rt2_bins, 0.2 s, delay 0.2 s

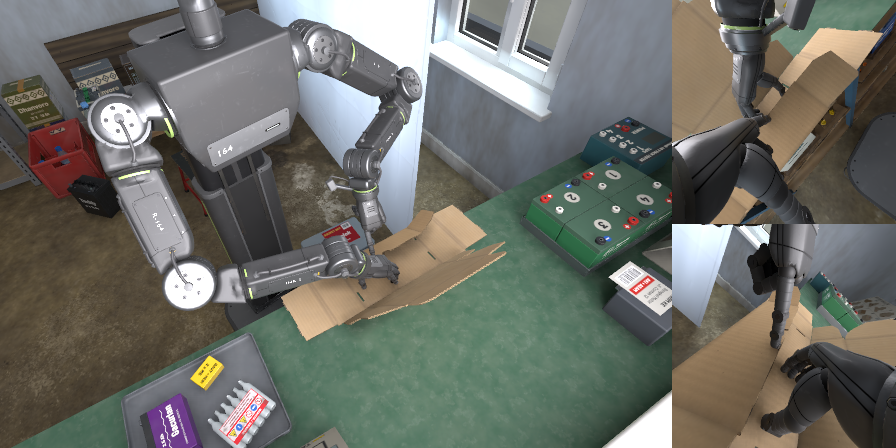R 388 110 774, 1 0 -100, 21 98 1, 56, tips 11 6 104, 18 74 105, 3 74 105, -10 74 102, -24 76 92. L 272 171 818, -32 10 -94, -89 30 34, 81, tips 15 26 96, 20 -120 82, 4 -34 54, -8 -32 50, -20 -31 46. Base. Camera 787 -253 1616, -55 36 -75, 62 78 -8

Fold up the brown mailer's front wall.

0 128 128 128 128 128 128 77 130 128 129 128 128 128 128 128 128 128 128 128 128 128 128 128 128 128 128 128 128 1 128 128 128 129 128 127 128 128 128 128 128 128 128 128 128 128 128 128
